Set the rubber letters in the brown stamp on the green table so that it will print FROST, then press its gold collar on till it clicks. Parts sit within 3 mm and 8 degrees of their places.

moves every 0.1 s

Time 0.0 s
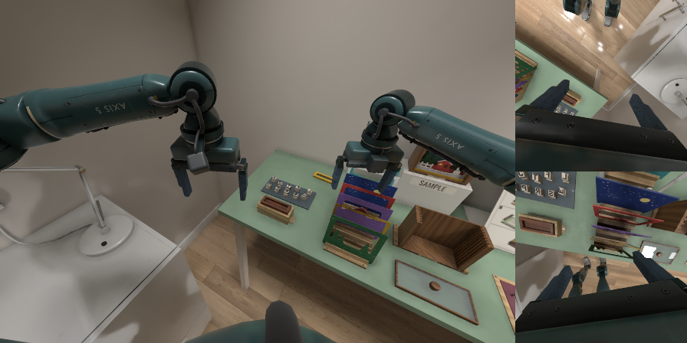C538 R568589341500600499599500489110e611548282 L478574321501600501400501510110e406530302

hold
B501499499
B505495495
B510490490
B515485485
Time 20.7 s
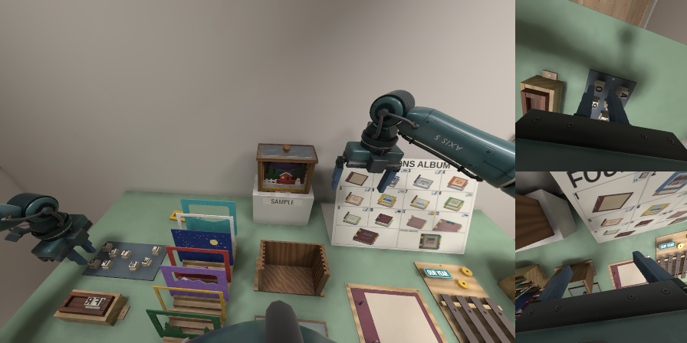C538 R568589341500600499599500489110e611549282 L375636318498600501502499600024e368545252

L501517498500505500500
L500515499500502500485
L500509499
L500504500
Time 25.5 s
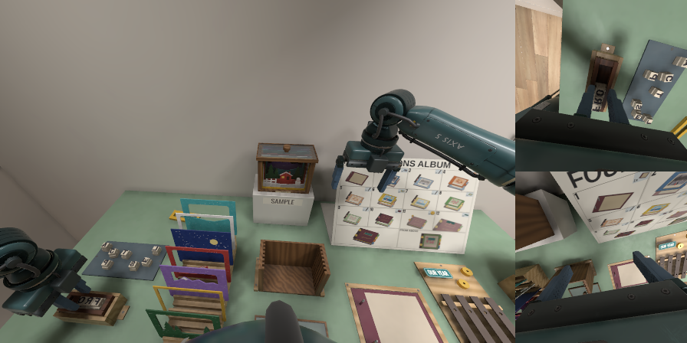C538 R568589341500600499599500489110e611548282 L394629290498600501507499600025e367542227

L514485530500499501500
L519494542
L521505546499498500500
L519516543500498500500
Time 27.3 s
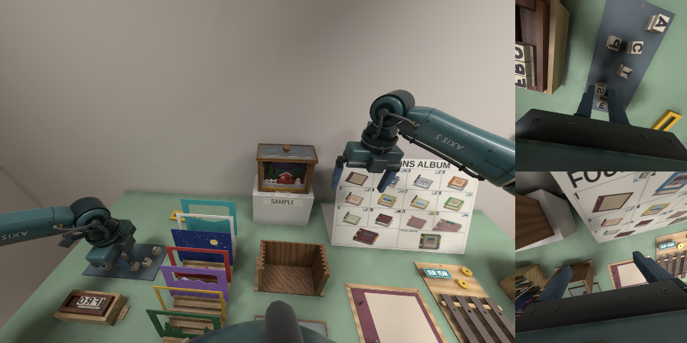C538 R567589341500600499599500489110e611548282 L406639316498600502502498600025e371546261

L499515499500499500485
L500509500
hold
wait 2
L500500500500500500495
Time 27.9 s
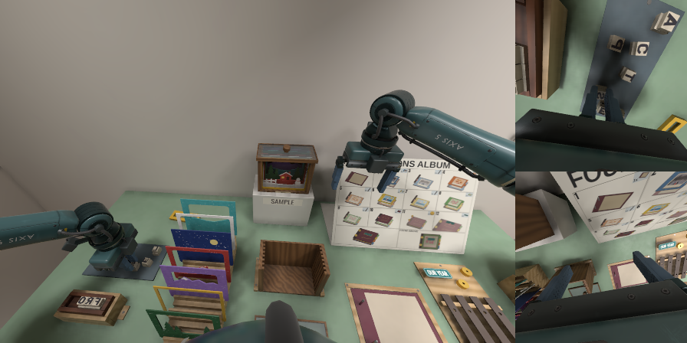C538 R568589341500600499599500489110e611548282 L406642316498600502501498600015e372547263

hold
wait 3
L500494500
L500485500
L498473496
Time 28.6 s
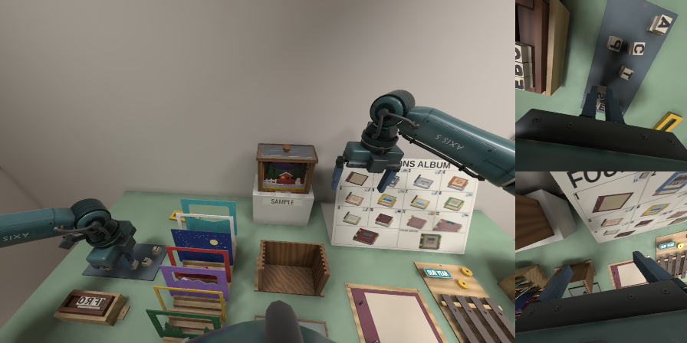C538 R568589341500600499599500489110e611548282 L406640316498600502501498600015e371547261

L494465490499501500500
L487465480499502500500
L481469471500503500500
L477477464500503500500
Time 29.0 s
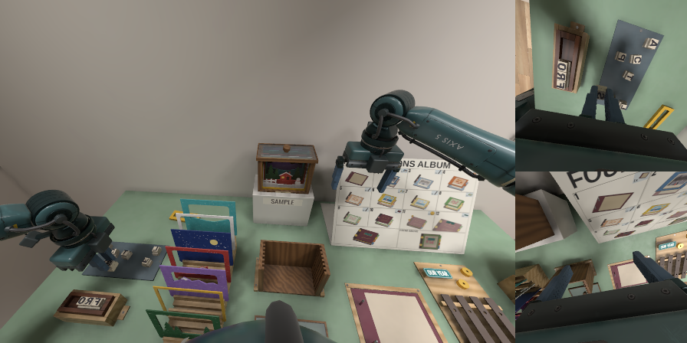C538 R568589341500600499599500489110e611548282 L400624306498600502504498600015e367544247

L475484462500503500500e498498445
L476494463e501499448
L479501467500502500500e504500457
L486507477
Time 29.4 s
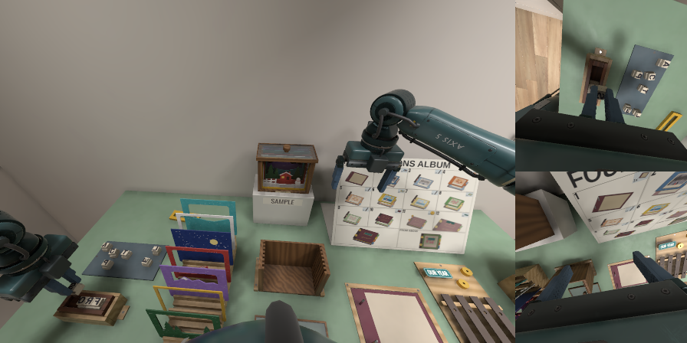C538 R568589341500600499599500489110e611548282 L390622291498600502507499600015e367543225

L492508488
L497507496
L498504499
L500502500
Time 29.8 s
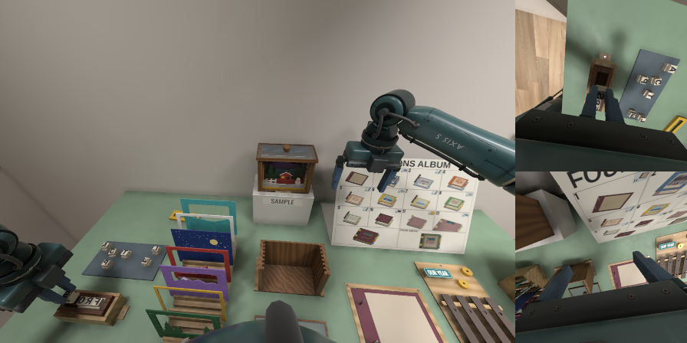C538 R568589341500600499599500489110e611548282 L389624289497600501508499600015e368542222

hold
hold
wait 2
L499502500
L499504500
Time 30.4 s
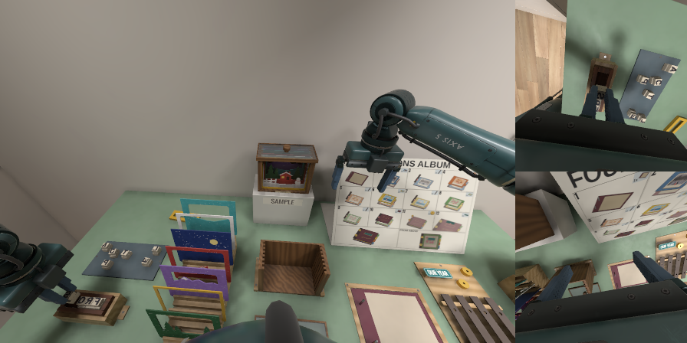C538 R567589341500600499599500489110e611548282 L389625289498600501508499600015e368542223

L499508500
L499510500
L500511500
L501511500
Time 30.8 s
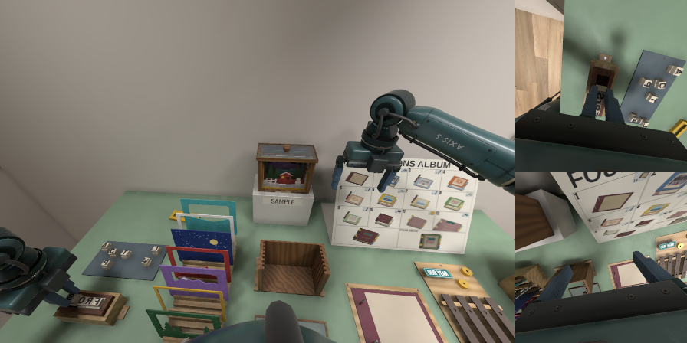C538 R568589341500600499599500489110e611548282 L389629290498600501508499600015e368542224

L501509500
L500507499
L500505500500499499500
L500503500500499499510
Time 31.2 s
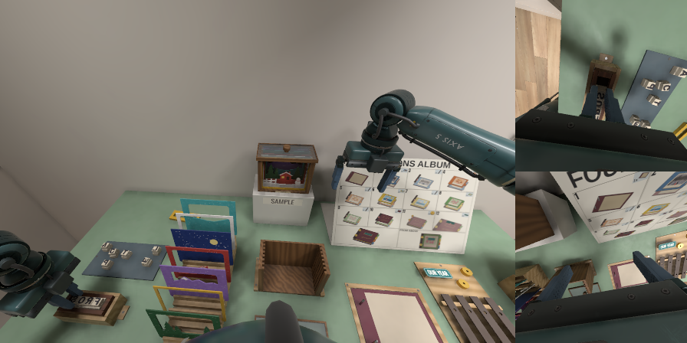C538 R568589341500600499599500489110e611548282 L389632289498600501507499600015e367542226

L500502500
hold
hold
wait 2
L501493500
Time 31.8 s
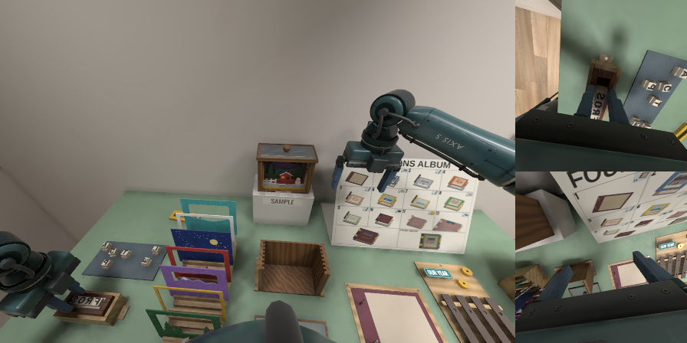C538 R568589341500600499599500489110e611548282 L389632289498600501507499600025e367542226

L501486503
L502482514500501500500
L504484528500502501500
L507491540499504501500
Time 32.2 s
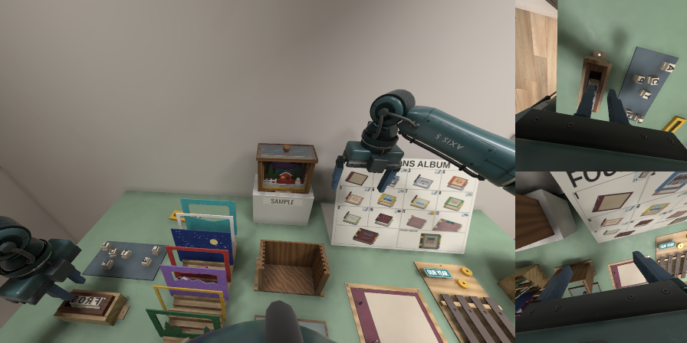C538 R568589341500600500599500489110e611548282 L390626295498600502508499600025e367542230

L508499547499505500500
L509506549500506500500
L509511547501506500500
L507516540500505500500
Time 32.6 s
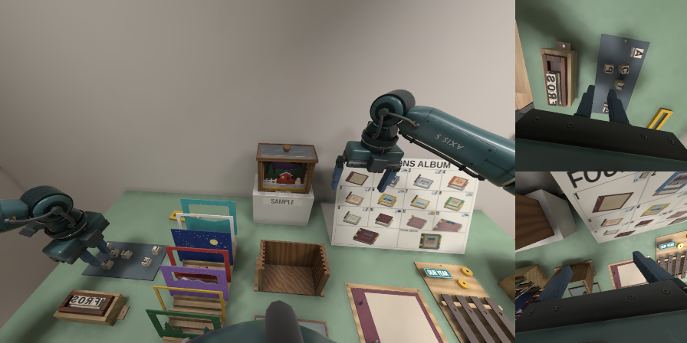C538 R568589341500600499599500489110e611548282 L394628315498600501516499599025e368544250

L505519533500504500500
L503517521e507500527
L502513510e505499514
L500507504
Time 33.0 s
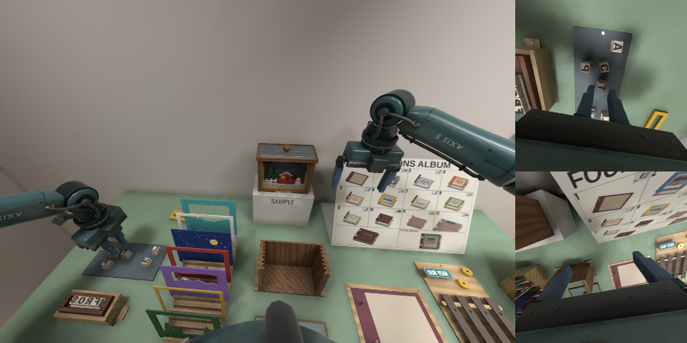C538 R567589341500600499599500489110e611548281 L395635325499600501520500598025e371545263

L500505500
hold
hold
hold
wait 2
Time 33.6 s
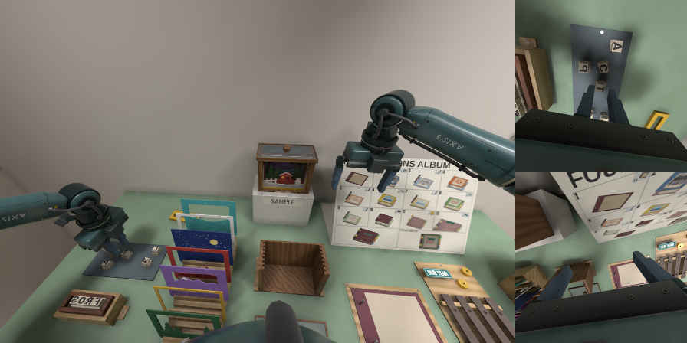C538 R568589341500600499599500489110e611548282 L395636325499600501520499598025e372546263

L500507500500499501500
L500513499500498501500
L500516499
L500514500500500500485
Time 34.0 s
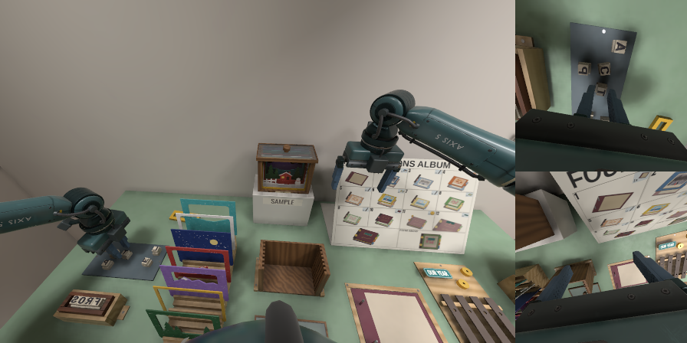C538 R568589341500600499599500489110e611548282 L395639325498600501518500598025e372547265

L500509500
L500504500
L500501500
L500500500
L500500500500500500495
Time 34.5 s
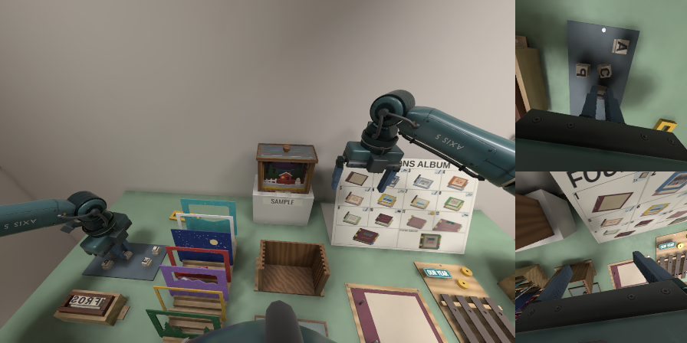C538 R568589341500600499599500489110e611548282 L395642325498600501518500598015e373547266

hold
hold
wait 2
L500492500
L500483499
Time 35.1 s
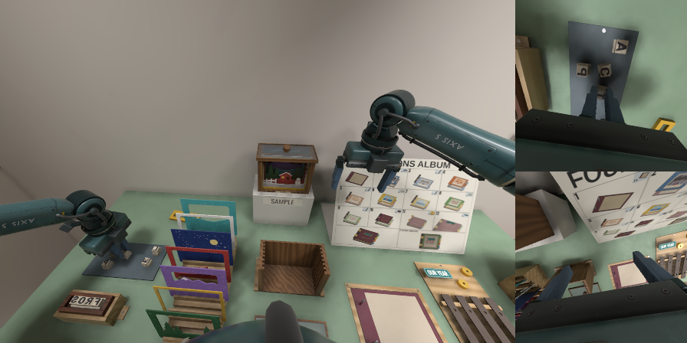C538 R568589341500600499599500489110e611548282 L395640325498600501518500598015e372547265

L498471493
L495464485500499499500
L491464472500497499500
L488471460500496500500
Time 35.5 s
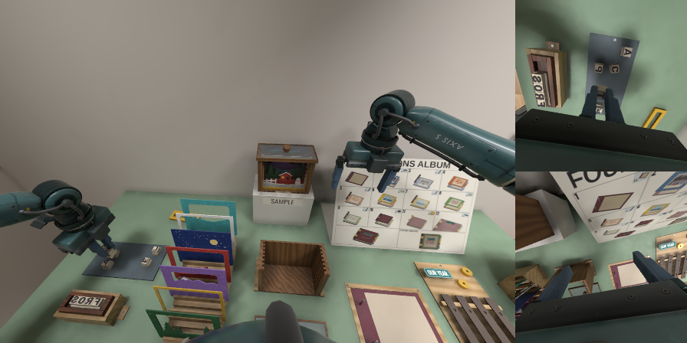C538 R568589341500600499599500489110e611548282 L393626316498600501515499599015e369544253

L486479453500495500500
L485486451500494500500e498500442
L485495453499495499500e501502446
L487502458499497499500
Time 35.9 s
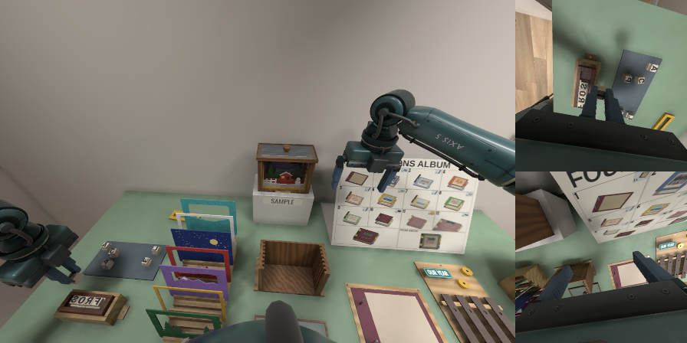C538 R568589341500600499599500489110e611548282 L386621296498600501508499600015e367544229

L491507471500498500500
L495509483500499500500
L498507493
L499504498
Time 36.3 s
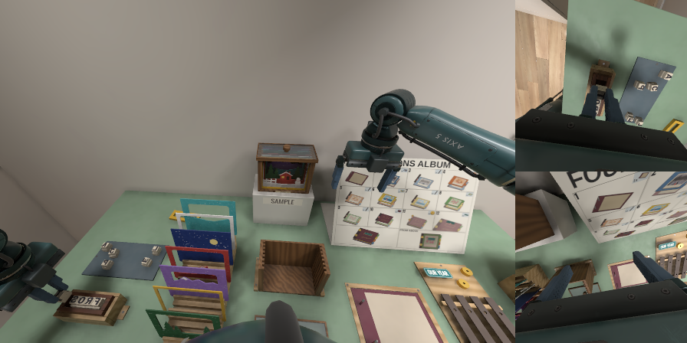C538 R568589341500600499599500489110e611548282 L384624289498600501507499600015e368543221

hold
L500501501
hold
hold
hold
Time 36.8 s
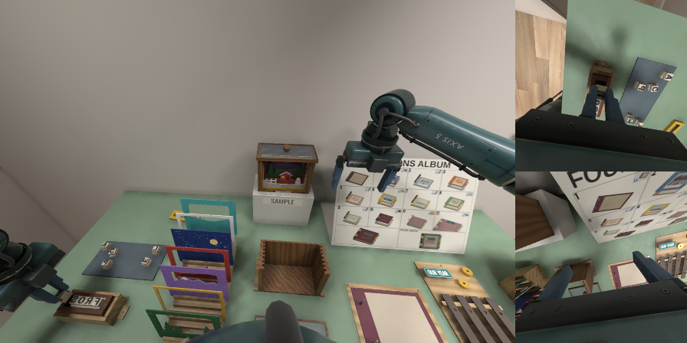C538 R567589341500600499599500489110e611548282 L384624290498600501507499600015e368543221

L500502500
L500504500
L500508500
L500511500
